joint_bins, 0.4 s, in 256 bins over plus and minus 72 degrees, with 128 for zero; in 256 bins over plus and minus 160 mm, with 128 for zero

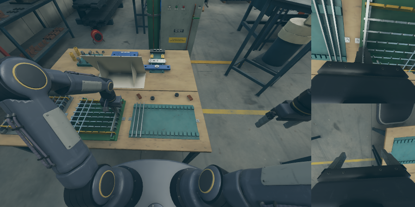R joints 21 -1 -19 98 -17 71 -36, 294 -488 259, 0 0 -100, 0 100 0, 110. L joints 5 31 -1 105 -28 46 14, 450 259 94, 0 0 -100, 0 100 0, 5. Torso joints 521. Base. Camera 46 2 722, 60 2 -80, 3 -100 0

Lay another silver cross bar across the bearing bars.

128 128 128 128 128 128 128 255 148 126 127 118 132 131 102 0 128 128 128 128
